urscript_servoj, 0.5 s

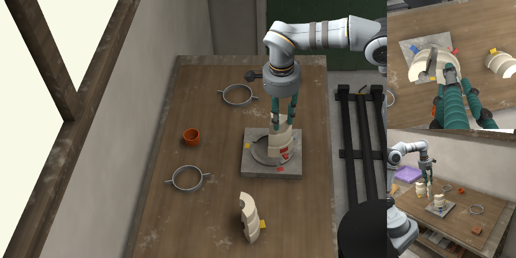R joints -72 79 22 78 -29 96 113, 479 103 277, -1 0 -100, -51 86 1, 36. Torso joints 799. Base. Camera 493 1037 1290, 18 -65 -74, -98 -13 -12
servoj([-1.2597, 1.3853, 0.3830, 1.3686, -0.5053, 1.6739, 1.9710])
rq_move(184)
set_torso([0.799])
set_base([0.000, 0.000, 0.0000])

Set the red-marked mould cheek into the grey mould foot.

servoj([-1.3686, 1.5565, 0.5226, 1.4277, -0.4070, 1.4151, 2.2228])
rq_move(253)
